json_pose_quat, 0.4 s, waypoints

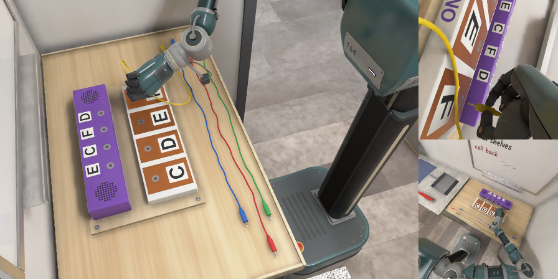R 576 -277 70, 69 -54 -49, 62 78 1, 1, tips 18 34 107, 19 56 109, 6 44 65, -10 42 58, -21 41 53. Base. Camera 618 459 824, -20 -54 -82, -93 35 -1
{"arm": {"position": [0.576, -0.277, 0.070], "rotation": [0.479, 0.286, 0.814, -0.162], "gripper": 0.001, "thumb": [0.018, 0.034, 0.107], "index": [0.019, 0.056, 0.109], "middle": [0.006, 0.044, 0.065], "ring": [-0.010, 0.042, 0.058], "little": [-0.021, 0.041, 0.053]}, "base": [0.000, 0.000, 0.000]}

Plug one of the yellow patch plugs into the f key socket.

{"arm": {"position": [0.572, -0.276, 0.062], "rotation": [0.452, 0.283, 0.829, -0.167], "gripper": 0.000, "thumb": [0.018, 0.037, 0.105], "index": [0.020, 0.051, 0.106], "middle": [0.006, 0.045, 0.065]}}
